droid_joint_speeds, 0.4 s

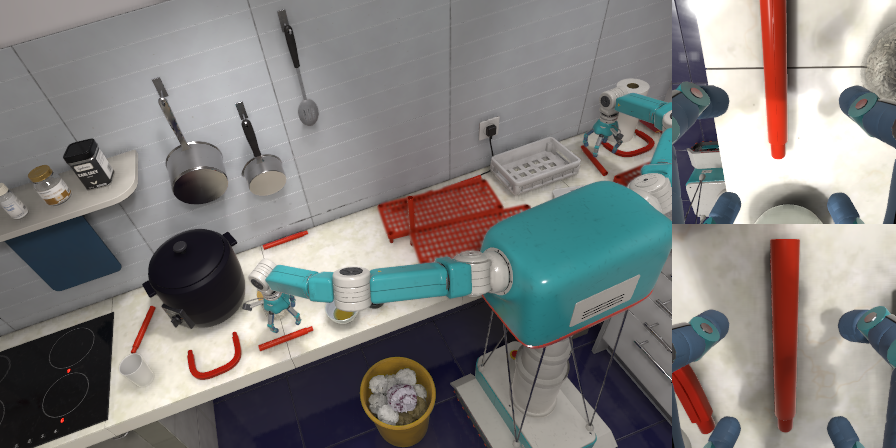R joints 70 79 -77 65 -79 79 150, 493 -578 86, 0 -1 -100, 87 50 -1, 84, tips 0 -49 123, 48 0 123, 0 49 123, -49 0 123. L joints 61 102 -88 54 -59 76 3, 306 774 113, 0 -1 -100, 75 66 -1, 84, tips 0 49 123, 48 0 123, 0 -48 123, -49 0 123. Torso joints 417. Base. Camera -585 718 1297, 70 -14 -70, -35 -92 -17

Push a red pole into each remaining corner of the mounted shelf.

[0.00, 0.00, 0.00, 0.01, 0.00, 0.00, 0.00, 0.33, 0.000, 0.000, 0.000, 0.000, 0.000, 0.000, 0.000, 0.000, 0.000, 0.000, 0.000, 0.000, -0.15, -0.05, -0.05, -0.04, 0.10, -0.16, -0.05, 0.33, 0.000, 0.000, 0.000, 0.000, 0.000, 0.000, 0.000, 0.000, 0.000, 0.000, 0.000, 0.000, 0.000, 0.000, 0.000, 0.000]
